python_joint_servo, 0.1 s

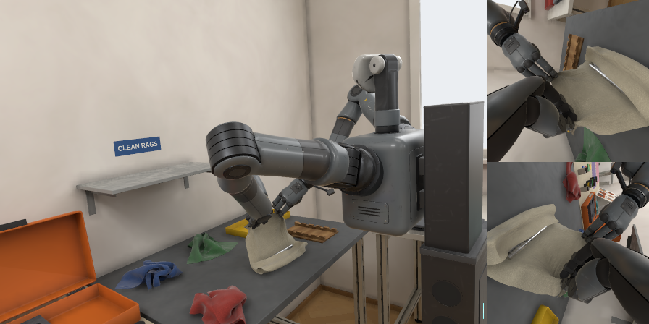R joints 127 61 -146 136 -24 -25 80, 456 -29 140, 67 -4 -74, -1 100 -6, 0, tips 18 44 121, 25 58 125, 6 55 124, -13 51 121. L joints 91 99 -121 144 9 -10 14, 459 131 140, 67 -3 -74, 6 100 1, 0, tips 13 -41 124, 24 -49 124, 6 -52 125, -13 -48 121. Torso joints 610. Base. Camera -297 927 502, 69 -71 -13, -72 -69 -8
right.servo_j([2.215, 1.064, -2.556, 2.371, -0.411, -0.430, 1.390])
right.gripper.move(0.000)
right.move_thumb(0.018, 0.044, 0.121)
right.move_index(0.025, 0.058, 0.125)
right.move_middle(0.006, 0.055, 0.124)
right.move_ring(-0.013, 0.051, 0.121)
left.servo_j([1.587, 1.734, -2.120, 2.519, 0.152, -0.175, 0.239])
left.gripper.move(0.000)
left.move_thumb(0.013, -0.041, 0.124)
left.move_index(0.024, -0.049, 0.124)
left.move_middle(0.006, -0.052, 0.125)
left.move_ring(-0.013, -0.048, 0.121)
torso.move(0.610)
base.move(0.000, 0.000, 0.000)

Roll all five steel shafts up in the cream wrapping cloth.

right.servo_j([2.220, 1.064, -2.558, 2.372, -0.411, -0.430, 1.391])
right.move_thumb(0.021, 0.066, 0.110)
right.move_index(0.023, 0.040, 0.117)
right.move_middle(0.006, 0.047, 0.120)
right.move_ring(-0.013, 0.052, 0.121)
left.servo_j([1.599, 1.734, -2.131, 2.520, 0.157, -0.174, 0.235])
left.move_thumb(0.021, -0.074, 0.107)
left.move_index(0.022, -0.031, 0.115)
left.move_middle(0.006, -0.041, 0.119)
left.move_ring(-0.012, -0.048, 0.121)
